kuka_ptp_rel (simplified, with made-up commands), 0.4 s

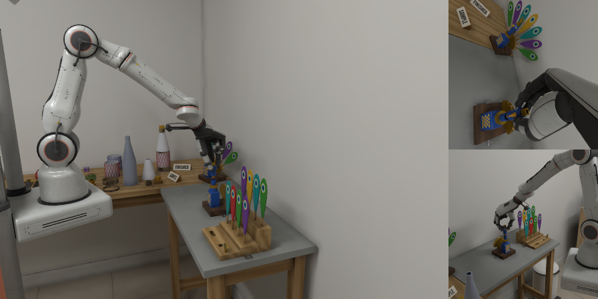R joints 23 11 118 -120 -29 89, 613 -151 208, 12 -22 -97, 89 45 1, 20, tips 21 45 176, 35 87 178, 9 86 178, -14 61 80, -31 60 72. Torso joints 542. Base. Camera -216 -1137 578, 66 72 -23, 74 -67 0

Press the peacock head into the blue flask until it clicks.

PTP_REL {A1 0.14, A2 0.20, A3 -0.10, A4 -0.17, A5 -0.09, A6 0.58}
GRIP(6.0)
SET_thumb({thumb_x -1.8, thumb_y -11.2, thumb_z 6.0})
SET_index({index_x 0.8, index_y 5.6, index_z 2.8})
SET_middle({middle_x 0.8, middle_y 5.4, middle_z 3.0})
SET_ring({ring_x -0.7, ring_y 0.9, ring_z -0.7})
